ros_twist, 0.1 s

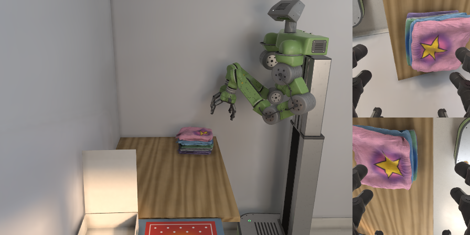R 367 -181 267, 29 6 -95, -96 2 -29, 106, tips 18 -61 147, 18 61 147, -18 61 147, -18 -61 147. L 370 -48 268, 28 -12 -95, 96 -3 29, 106, tips 18 61 146, 18 -61 147, -18 -61 147, -18 61 147. Base. Camera 535 1842 910, 6 -94 -33, -100 -6 -1

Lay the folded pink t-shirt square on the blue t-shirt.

right_twist: {linear: {x: -0.004, y: -0.002, z: 0.022}, angular: {x: 0.00, y: 0.00, z: 0.00}}
right_gripper: {position: 0.112}
right_thumb: {thumb_x: 0.000, thumb_y: -0.013, thumb_z: -0.005}
right_index: {index_x: 0.000, index_y: 0.011, index_z: -0.005}
right_middle: {middle_x: 0.000, middle_y: 0.000, middle_z: 0.000}
right_ring: {ring_x: 0.000, ring_y: -0.014, ring_z: -0.005}
left_twist: {linear: {x: -0.006, y: 0.004, z: 0.020}, angular: {x: -0.01, y: 0.04, z: 0.00}}
left_gripper: {position: 0.113}
left_thumb: {thumb_x: 0.000, thumb_y: 0.015, thumb_z: 0.002}
left_index: {index_x: 0.000, index_y: -0.013, index_z: 0.002}
left_middle: {middle_x: 0.000, middle_y: -0.012, middle_z: 0.002}
left_ring: {ring_x: 0.000, ring_y: 0.013, ring_z: 0.002}
cmd_vel: {linear: {x: 0.000, y: 0.000}, angular: {z: 0.00}}
